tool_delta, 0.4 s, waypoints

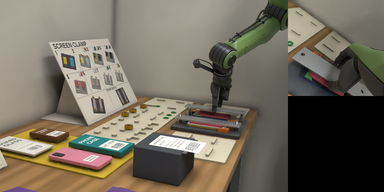R 267 291 1259, -4 100 1, 34 0 94, 39, tips 15 20 124, 23 73 125, 7 73 125, -10 43 55. Base. Camera 345, 1 20 98, 100 -4 0

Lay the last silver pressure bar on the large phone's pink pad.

R500500504501500500485t501521495i500490498m500491498r500500500 B500500500
